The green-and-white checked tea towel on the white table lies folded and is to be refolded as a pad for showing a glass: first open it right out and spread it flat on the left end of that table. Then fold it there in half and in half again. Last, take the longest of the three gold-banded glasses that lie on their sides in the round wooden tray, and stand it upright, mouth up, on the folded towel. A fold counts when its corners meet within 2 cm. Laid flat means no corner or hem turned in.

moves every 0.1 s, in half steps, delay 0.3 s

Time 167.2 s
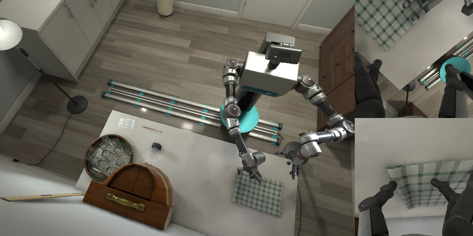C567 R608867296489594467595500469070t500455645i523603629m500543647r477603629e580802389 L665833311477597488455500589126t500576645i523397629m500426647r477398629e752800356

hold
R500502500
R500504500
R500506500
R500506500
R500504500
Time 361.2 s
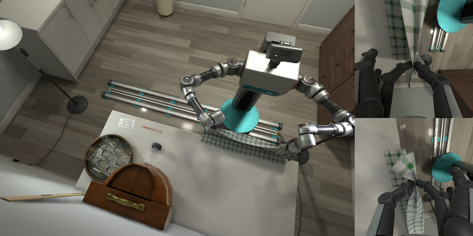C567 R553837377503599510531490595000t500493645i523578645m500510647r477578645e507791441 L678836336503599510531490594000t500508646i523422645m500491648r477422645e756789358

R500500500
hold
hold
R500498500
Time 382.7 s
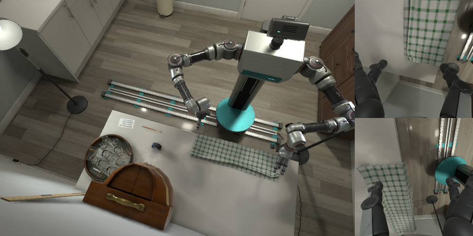C567 R532829391501600500532500595126t500425645i523603629m500574647r477603629e490760461 L653824315492597475530526592110t500565645i523398629m500437646r477398629e739764358

hold
hold
hold
hold
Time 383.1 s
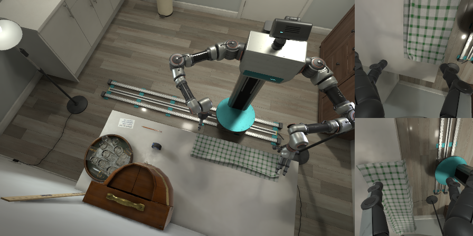C567 R533829391501600500532500595126t500425645i523603629m500574647r477603629e490760461 L654824315492597476530526592110t500565645i523398629m500437646r477398629e740764358

hold
R498514497494500501500t500505500m500494500 L508514509496500500500t500495500m500506500
R498528489486500504500t500511500m500489500 L525532518492500502500
R501540483477500509500t500511500m500489500 L543550528489500505500t500495500m500506500
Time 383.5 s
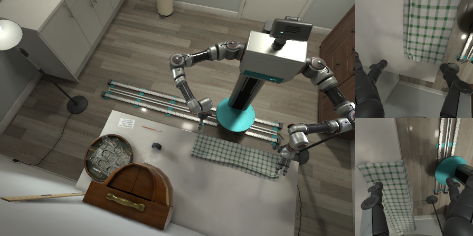C567 R534829390500600500532500595126t500425645i523603629m500574647r477603629e490760460 L654824315492597476530526592110t500565645i523398629m500437646r477398629e740764358

R504550479471500510500t500510499m500489499 L554562535487500506500t500497500m500505500
R501556478467500511500t500508499m500490499 L558568537484500505500t500498500
R498558478467500511500t500507500m500496500 L555568537484500505500t500498500
R498558478468500513500t500506500m500496500 L553570538484500505500t500497500
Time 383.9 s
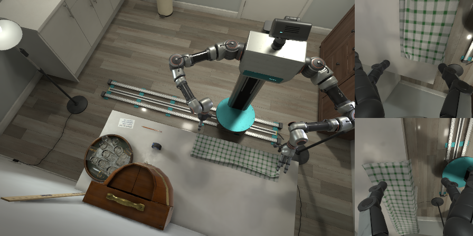C567 R533838386495599485531516594108t500436646i523603629m500562647r477603629e490763462 L662834321489594468529534590099t500560645i523398629m500444646r477398629e750770364

R499560479470500511500t500502501i500498502m500488501r500498502 L552572536484502505500t500501500m500502500e552532548
R501564483471500510500t500497499i500499500m500498500r500499500 L545576531484502505500t500496501i500502501m500508501r500502502e542530542
R502572487473500509500t500502499 L535580523483500506500t500498500i500500499m500500501r500499500e530538538
R501584495475500508500 L521588515483500506500i500499499m500498500e513548529
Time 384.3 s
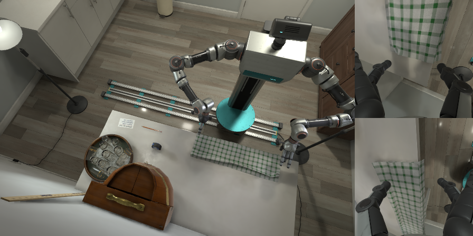C567 R533851381487591462529540587094t500442646i523603629m500554647r477603629e490769463 L674850329486589457528546584094t500558645i523398629m500446646r477398629e763778374

R500588500478500506500m500502500 L511590510484500508500i500498499e501548521
R501574502484500505500t500502500i500502498r500502498 L504574507485500507500
R501554502490500503500 L500552504489500505500
R499530503495500503500i500502498r500505496e506514494 L499528503
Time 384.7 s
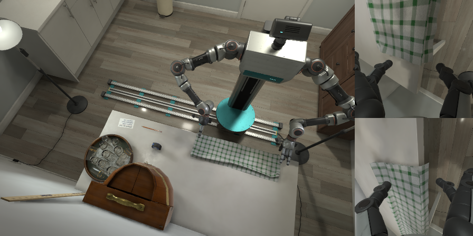C567 R533866379483583447526556579093t500443645i523598633m500554647r477598633e492776462 L679866332483583447526556579091t500556645i523398629m500447647r477397629e766785380

hold
Ri500502498
Ri500503497
Rr500502498
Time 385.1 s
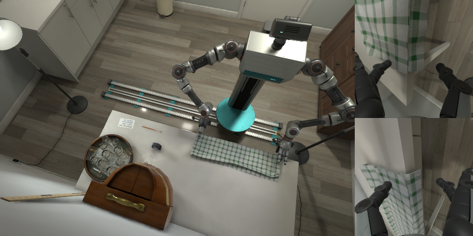C567 R533875379481579441524562575092t500444645i523596635m500554647r477599632e494783461 L679876333481579442524561575093t500556645i523397629m500446647r477398630e765793382

Ri500505496
R497500488 L490498492
R490502468r500502498 L472496482
R485502455i500504496 L466494471
R482500450i500504497r500503497 L475494463
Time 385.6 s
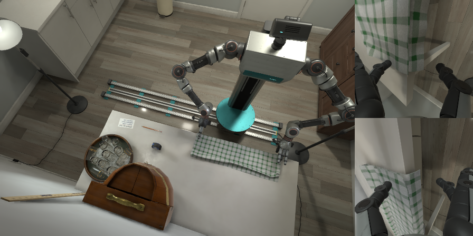C567 R533876379481579442524561575092t500444645i523596635m500554647r477601631e494783460 L679875333481579442524561575093t500556645i523397629m500446647r477398630e764793382

R485496460 L486494469
R494492478 L496494482
R499490494 L499492494
R501488506 L500490500
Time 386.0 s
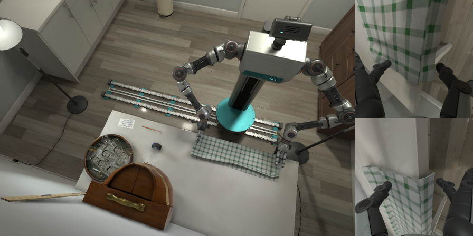C567 R530876371481579442524561575092t500444645i523599632m500554647r477601631e495783456 L674874327481579442524561575093t500556645i523397629m500446647r477398630e760794379

R503488512 L499488503
R503488512e494488506 L500488504
R505486511 L503488505
R505484511 L502486503
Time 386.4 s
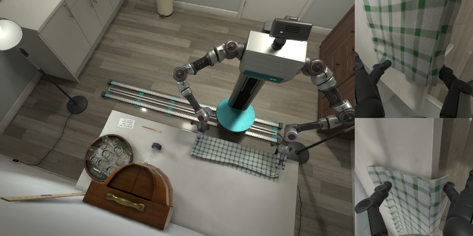C567 R530874369481579442524561575092t500444645i523603629m500554647r477601631e495782456 L673872325481579442524561575093t500556645i523397629m500446647r477398630e760793378

R505482511 L502482503
R502482511 L502482503
R502482508 L500484504
R503482505 L500484504
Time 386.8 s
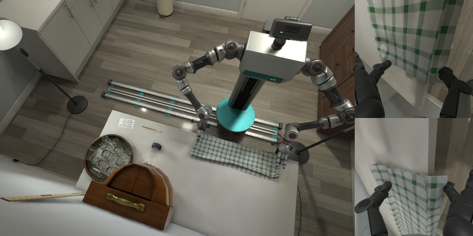C567 R531870372481579442524561575092t500444645i523603629m500554647r477601631e494780458 L673869326481579442524561575093t500556645i523397629m500446647r477398630e761792378

R502484503 L501486502e502488496
R501488502 L501490502
R501492502
hold
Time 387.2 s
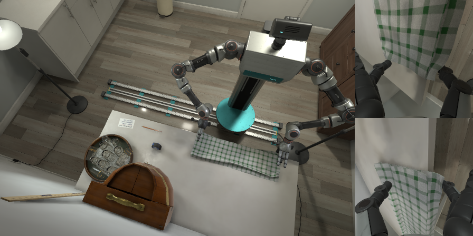C567 R531866373481579442524561575092t500444645i523603629m500554647r477601631e493778460 L674866327481579442524561575093t500556645i523397629m500446647r477398630e762790378

L500500500
hold
hold
hold
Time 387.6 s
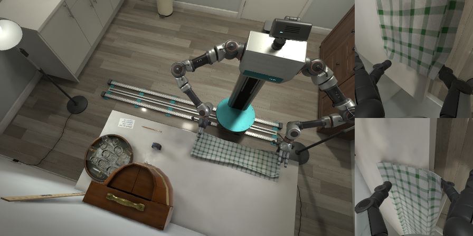C567 R531865374481579442524561575092t500444645i523603629m500554647r477601631e492777460 L674865327481579442524561575093t500556645i523397629m500446647r477398630e762789378

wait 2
Rt500502500m500498500r500502498 L501500502t500497500m500502500r500499499
R499500503t500508500m500493500 L502498503t500491500m500508500
R500498504t500512500m500489500 Lt500488500m500512500
Rm500488500 L501498502m500512500
R501498502t500508500m500488500 Lt500493500m500512500
R501500502t500505500m500488500 L501498502t500496500m500512500
R501500502t500505500m500488500 Lt500495500m500512500
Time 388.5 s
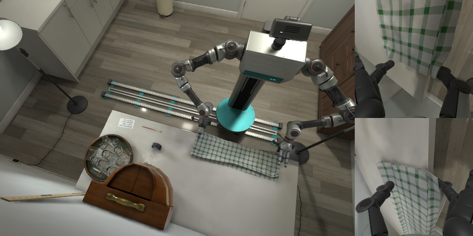C567 R532864374481579442524561575074t500453645i523603629m500545647r477600632e492777461 L674864327481579442524561575073t500547645i523397629m500456646r477399630e763789378

R501498502t500506500m500488500 L499498503t500494500m500512500
R499498503t500509500m500488500 Lt500491500m500512500
R499498503t500512500m500494500 L501500502t500489500m500505500
R501500502t500512500m500494500 L501498502t500488500m500505500
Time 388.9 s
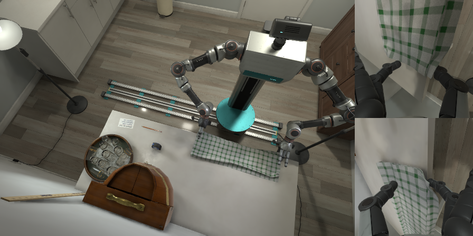C567 R532864375481579442524561575058t500457645i523603629m500533647r477600632e492777461 L674864328481579442524561575058t500543645i523397629m500467647r477399630e763789378

R501500502t500512500 Lt500488499m500503500
R501498502t500503499i500499501m500493498 Lt500497499m500506499r500499499
R501498502t500510497i500496504m500480493r500500499 L501500502t500489497i500502502m500519494r500501501
Rt500504500i500500499m500499500r500503497 L501498502t500496500i500501500m500501500r500499499
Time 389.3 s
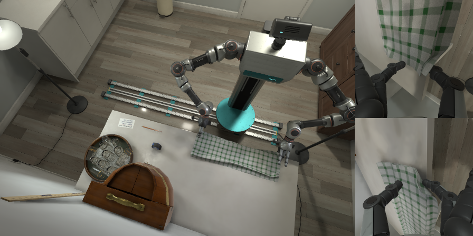C567 R532864375481579442524561575036t500470645i523603629m500523647r477600632e492777461 L674864328481579442524561575036t500530645i523397629m500476647r477399630e763789379

R501500502t500507499i500499501m500494499r500502498 Lt500493499i500501501m500507498r500499499
R500502504t500501501i500502498m500510503r500502498 L501500502t500499501i500499499m500491503r500498498
R501502506r500503498 L500504504i500496497r500497497
R503504505 L501504506i500497497
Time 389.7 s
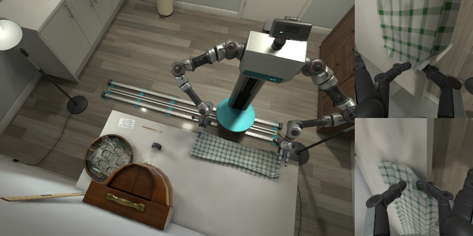C567 R532864375481579442524561575021t500476644i523601630m500515645r477598633e492777462 L674863328481579442524561575022t500524644i523400632m500485645r477400631e763788379

R502504503 L500504504i500498498
R500504504r500503497 L502504503
R500504504 L502504503
R500504504r500502498 L502502503
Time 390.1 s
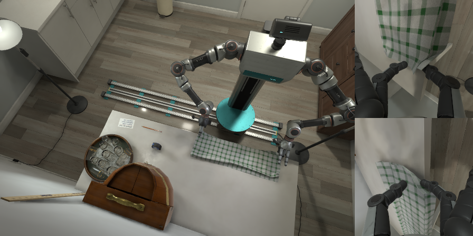C567 R532864376481579442524561575027t500477645i523602629m500521646r477600631e492778462 L675864329481579442524561575027t500524645i523397629m500479647r477400631e763789379

L502502503
hold
R500500500
hold
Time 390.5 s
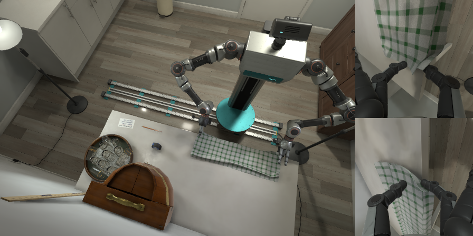C567 R533865377481579442524561575027t500477645i523602629m500521646r477602629e492778462 L675865330481579442524561575027t500524645i523397629m500479647r477400631e764789379

hold
R503508505 L500510507
R505516511 L502520515
R503520510 L504524514
R502520508 L501522509
R504516502e504504491 L496516505
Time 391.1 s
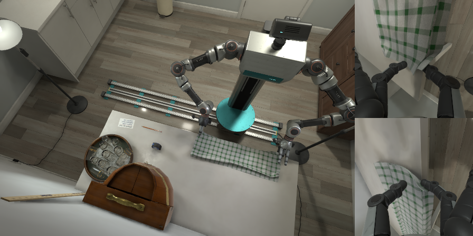C567 R533866378481579442524561575027t500477645i523602629m500521646r477602629e492778463 L675866331481579442524561575027t500524645i523397629m500479647r477400631e764790380

R508510498 L490510499
R510504497 L486506497
R511500498 L486502497
R508494498 L490494499
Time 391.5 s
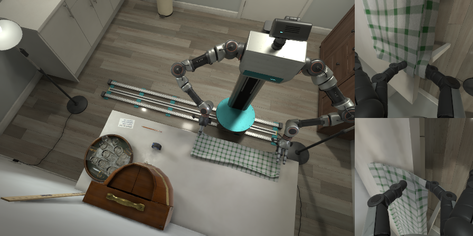C567 R534870379481579442524561575027t500477645i523602629m500522646r477602629e493780462 L675870333481579442524561575027t500524645i523397629m500479647r477400631e763792380

R505490497 L493488500
R505488497 L493484500
R506488494 L492484498
R505486492 L492486495e495490491
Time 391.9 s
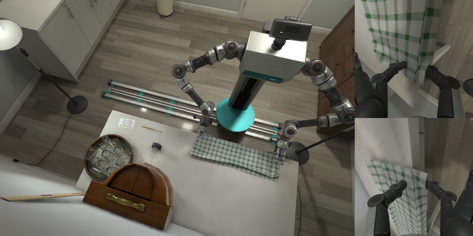C567 R536870379481579442524561575027t500477645i523602629m500522646r477602629e493781460 L672871332481579442524561575027t500524645i523397629m500479647r477400631e761794379

R505486492 L491486494
R505488492 L491488494
R505492492 L492490495
R503494493 L493494497
